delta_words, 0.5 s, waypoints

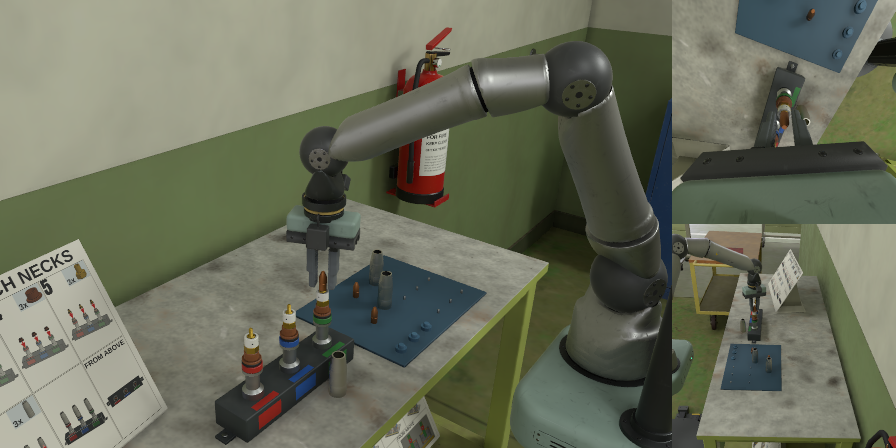R -9 532 929, 0 100 0, 97 0 -24, 21. Base. Camera 1525, 1 42 91, 100 -2 0

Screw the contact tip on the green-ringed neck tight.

R right 0 ccw 63 B500500500
